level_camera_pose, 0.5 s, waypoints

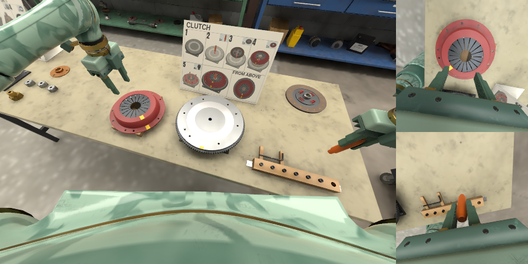R 453 361 162, 0 100 0, 95 0 -30, 21. L -284 337 390, 0 100 0, 29 0 96, 60. Base. Camera 530, 0 87 49, 100 0 0
R613590291500600500595500470021 L429584347500600500529500596060 B500500500

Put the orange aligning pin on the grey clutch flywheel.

R591589316500600500595500470000
